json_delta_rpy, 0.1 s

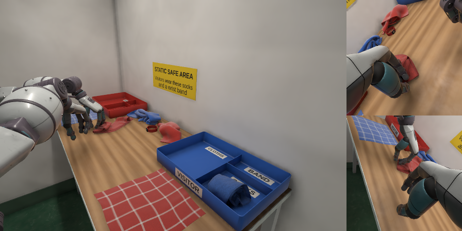R 469 -5 92, 0 0 -100, 73 68 0, 42, tips 21 26 153, 30 89 155, 6 89 155. L 578 190 31, -8 5 -100, -84 53 10, 8, tips 21 -44 153, 30 -72 154, 6 -73 155. Base. Camera 382 -884 477, 54 76 -36, 82 -57 1

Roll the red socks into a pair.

{"left": {"position": {"x": 1.3, "y": -0.8, "z": 0.1}, "grip": 0.08}}
